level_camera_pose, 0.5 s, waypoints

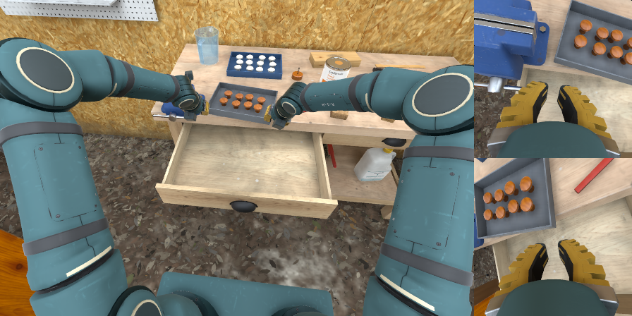R 134 543 602, -14 84 52, 93 29 -21, 19. L -139 527 634, 7 81 59, 99 0 -12, 18. Camera 1503, 0 79 62, 100 0 0
R534636401486584552593529479019 L465632408507581559599500488018

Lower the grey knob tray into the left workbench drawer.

R535638422515582555597500474017 L465632408508581559599500488017
